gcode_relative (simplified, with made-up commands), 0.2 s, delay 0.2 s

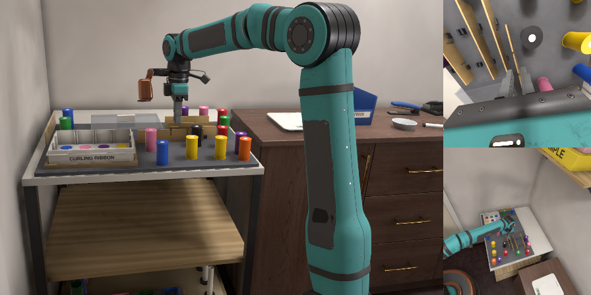R 750 89 93, 0 0 -100, -97 26 0, 16. Camera -419 592 481, 81 -47 -35, -48 -88 6

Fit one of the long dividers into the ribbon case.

G91 G1 X0.4 Y0.0 Z-10.9
